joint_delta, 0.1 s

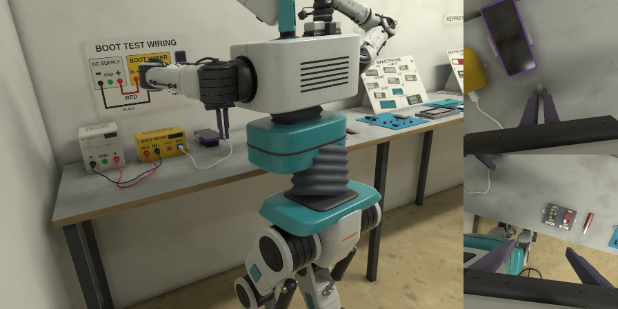R joints 128 68 -67 137 -33 114 -95, 185 -256 298, 0 0 -100, 0 -100 0, 128. L joints 93 14 -95 89 93 -85 56, 453 12 65, 0 -1 -100, -31 -95 1, 11. Torso joints 328. Base. Camera -615 603 424, 81 -47 -34, -52 -85 -8

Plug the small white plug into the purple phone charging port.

R500499500499500501500500 L492512494472489504537489
